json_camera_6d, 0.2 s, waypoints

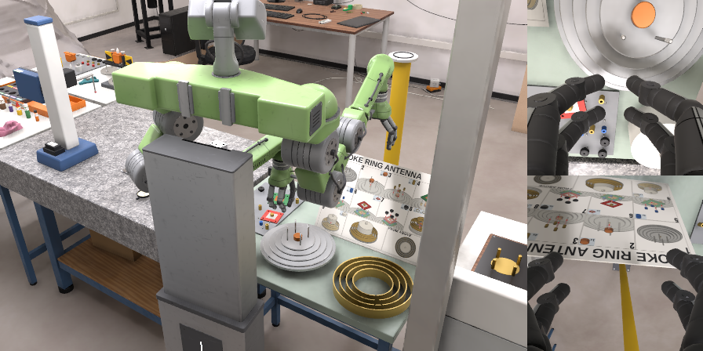R 369 -117 1760, 2 86 50, -88 -22 41, 100, tips 18 -58 146, 18 58 147, -18 58 147, -18 -58 147. L 62 99 1779, 2 87 50, -53 44 -73, 20, tips 18 18 147, 18 -18 147, -18 -18 147, -18 18 147. Base. Camera 1139, -2 -86 -50
{"right": {"position": [0.369, -0.117, 1.760], "rotation": [-0.468, 0.453, -0.759, -0.883, -0.220, 0.414], "gripper": 0.100, "thumb": [0.018, -0.058, 0.146], "index": [0.018, 0.058, 0.147], "middle": [-0.018, 0.058, 0.147], "ring": [-0.018, -0.058, 0.147]}, "left": {"position": [0.062, 0.099, 1.779], "rotation": [0.850, 0.245, -0.466, -0.526, 0.436, -0.731], "gripper": 0.020, "thumb": [0.018, 0.018, 0.147], "index": [0.018, -0.018, 0.147], "middle": [-0.018, -0.018, 0.147], "ring": [-0.018, 0.018, 0.147]}, "base": [0.000, 0.000, 0.000]}

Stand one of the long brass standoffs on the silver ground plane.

{"right": {"position": [0.370, -0.117, 1.761], "rotation": [-0.468, 0.454, -0.758, -0.883, -0.219, 0.414], "gripper": 0.100, "thumb": [0.018, -0.058, 0.147], "index": [0.018, 0.058, 0.147], "middle": [-0.018, 0.058, 0.147], "ring": [-0.018, -0.058, 0.147]}, "left": {"position": [0.035, 0.077, 1.826], "rotation": [0.869, 0.235, -0.436, -0.495, 0.448, -0.745], "gripper": 0.020, "thumb": [0.018, 0.018, 0.147], "index": [0.018, -0.018, 0.147], "middle": [-0.018, -0.018, 0.147], "ring": [-0.018, 0.018, 0.147]}, "base": [0.000, 0.000, 0.000]}
